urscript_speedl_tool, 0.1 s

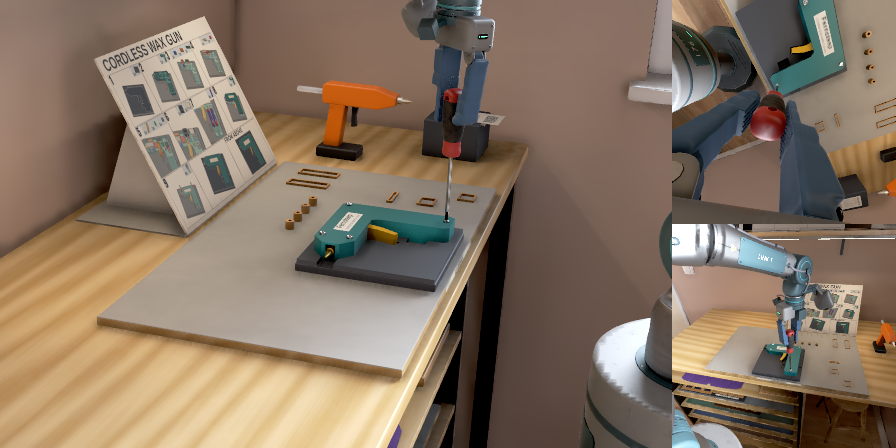R 183 409 1603, -2 100 -2, -54 0 84, 31. Base. Camera 628, 2 35 94, 100 -5 0

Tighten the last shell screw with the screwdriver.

speedl(in_tool([-0.033, 0.001, 0.005, -0.03, -0.01, 1.66]), a=5)
rq_move(255)
set_base([0.000, 0.000, 0.00])
